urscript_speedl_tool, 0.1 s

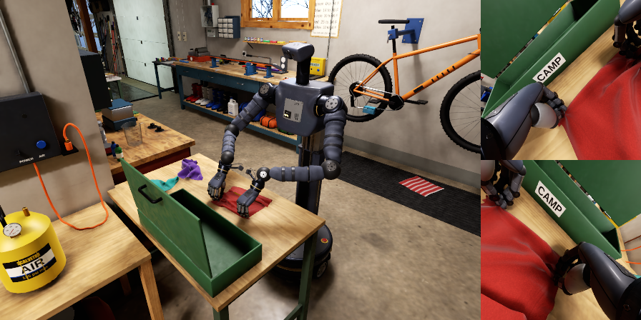R -137 911 1303, -2 100 -4, -55 -4 -84, 14, tips 15 35 123, 21 62 125, 4 65 125, -12 61 121, -28 63 109. L -4 901 1151, -3 100 -2, 82 3 57, 0, tips 15 -50 120, 20 -56 125, 4 -52 124, -12 -50 121, -28 -52 109. Base. Camera 926, -1 46 89, 100 2 0

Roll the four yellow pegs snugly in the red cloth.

speedl(in_tool([0.002, -0.004, -0.009, 0.00, 0.00, 0.00]), a=5) # right
rq_move(240) # right
set_thumb([0.011, 0.044, -0.023]) # right
set_index([0.000, -0.015, 0.000]) # right
set_middle([0.000, 0.000, 0.000]) # right
set_ring([0.000, 0.000, 0.000]) # right
set_little([0.000, 0.000, 0.000]) # right
speedl(in_tool([0.000, 0.000, 0.000, 0.00, 0.00, 0.00]), a=5) # left
rq_move(254) # left
set_thumb([0.000, 0.000, 0.000]) # left
set_index([0.000, 0.000, 0.000]) # left
set_middle([0.000, 0.000, 0.000]) # left
set_ring([0.000, 0.000, 0.000]) # left
set_little([0.000, 0.000, 0.000]) # left
set_base([0.000, 0.000, 0.00])
